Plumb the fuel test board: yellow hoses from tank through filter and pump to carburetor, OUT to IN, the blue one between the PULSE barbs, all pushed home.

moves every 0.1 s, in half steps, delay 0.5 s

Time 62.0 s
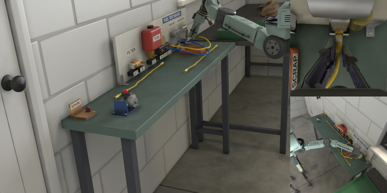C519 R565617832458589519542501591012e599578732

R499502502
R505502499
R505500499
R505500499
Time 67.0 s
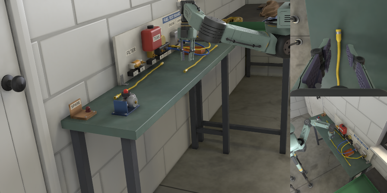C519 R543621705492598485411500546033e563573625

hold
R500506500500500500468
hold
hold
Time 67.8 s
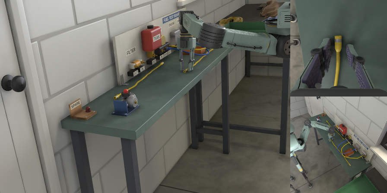C519 R542630703493599484411501545030e562576624

hold
R499496502
R499480502
R501458503
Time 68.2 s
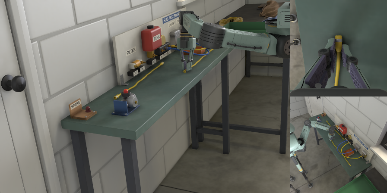C519 R542630703493599485411501545013e562576624

R501442505
R503444507
R502456504
R502470501
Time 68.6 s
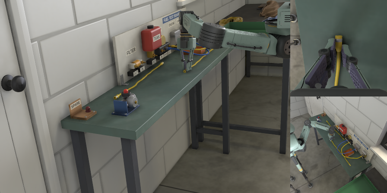C519 R542630703493599484410500545012e563575624

hold
R500498500
hold
hold
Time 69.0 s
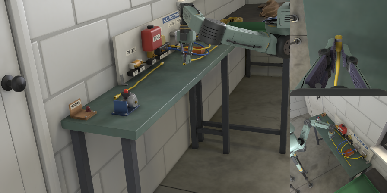C519 R542619705492598485411500545012e563570626

R501492487502510501500
R506484471502524501500e514498464
R510474452504538500500e524502444
R511466442504546500500e534502432
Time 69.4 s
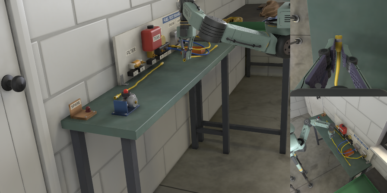C519 R543616705492598484411500545012e564570626

R512462433503552502500e550488423
R513460431502556504500e553492422
R515460432502556504500e558494425
R514460429500558504500e563498426
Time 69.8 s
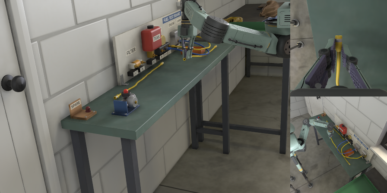C519 R544613699489599488419498559012e567570619

R514460429499556506500e569496431
R512460428500556507500e569504434
R513460431499556509500e571508440
R511460430497558510500e573508443
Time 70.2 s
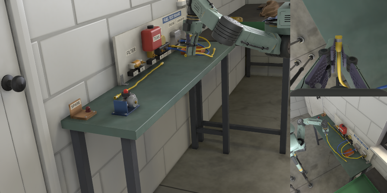C519 R547604684483598496449494586012e578569602

R508464432496558511500e575504452
R497470438494556510500e567502461
R466486456493554508500e532504482
R430504481492548505500e481512505
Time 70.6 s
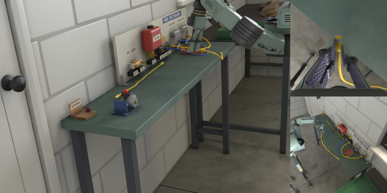C519 R550595669477597505489492599012e593570587

R405526511493534500500e441512528
R393540534493518496500e420502548
R391548549494506494500e413500560
R391550554494502494500e412500569
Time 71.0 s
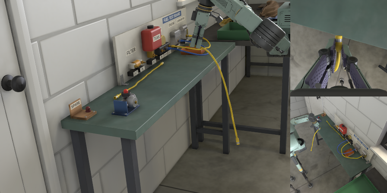C519 R548589656473596512530496595012e606571580

R397552553494500494500e419508570
R401552553494500494500e423510575
R412552546496500495500e436514569
R428548539497500498500e449516558
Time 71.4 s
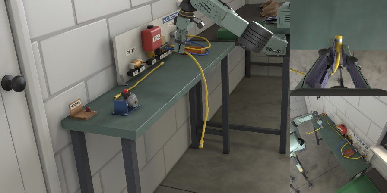C519 R526597662479597512546499589012e591572588

R445540530e461516546
R458532524498498499500e471512536
R476520513
hold
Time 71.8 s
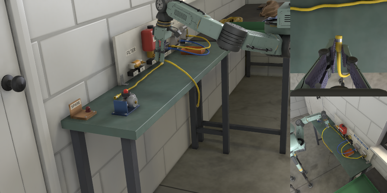C519 R506608672485598509547499588012e575575603

hold
hold
hold
hold
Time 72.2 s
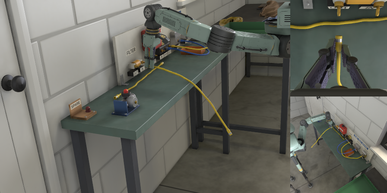C519 R496615676486599508546500589012e568577611

hold
hold
hold
hold
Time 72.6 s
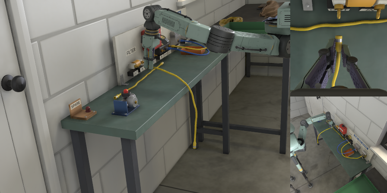C519 R496615676485599508546500589012e568577611

hold
hold
hold
hold
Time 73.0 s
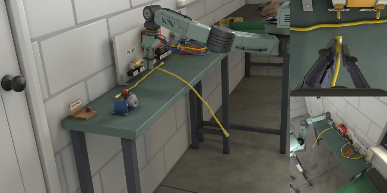C519 R496615676485599508546500589012e568577611

hold
hold
hold
hold
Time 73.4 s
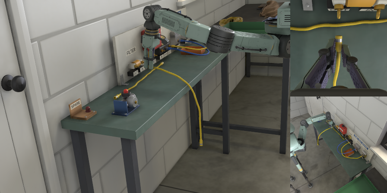C519 R496615676485599508546500589012e568577611

hold
hold
hold
hold
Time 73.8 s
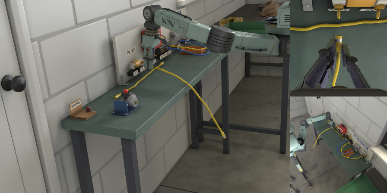C519 R496615676485599508546500589012e568577611

hold
hold
hold
hold
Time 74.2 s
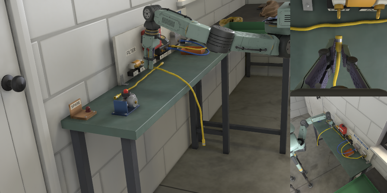C519 R496615676485599508546500589012e568577611

hold
hold
hold
hold
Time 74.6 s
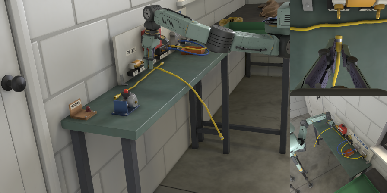C519 R496615676485599508546500589012e568577611

hold
hold
hold
hold
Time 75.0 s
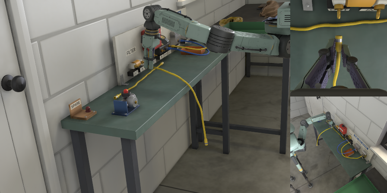C519 R496615676485599508546500589012e568577611

hold
hold
hold
hold
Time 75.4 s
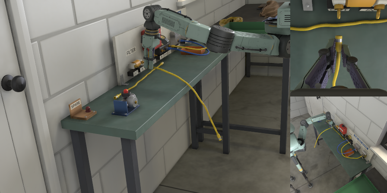C519 R496615676485599508546500589012e568577611

hold
hold
hold
hold
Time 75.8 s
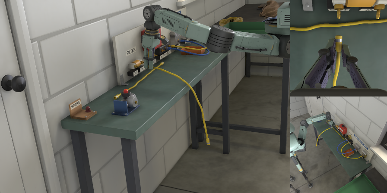C519 R496615676485599508546500589012e568577611

hold
hold
hold
hold
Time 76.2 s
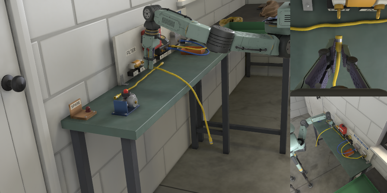C519 R496615676485599508546500589012e568577611

hold
hold
hold
hold
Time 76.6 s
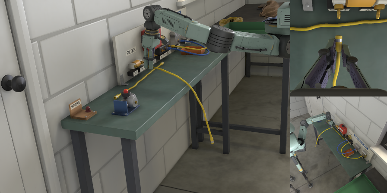C519 R496615676485599508546500589012e568577611

hold
R483500509499500502500
R468500518501500503500
R467500520
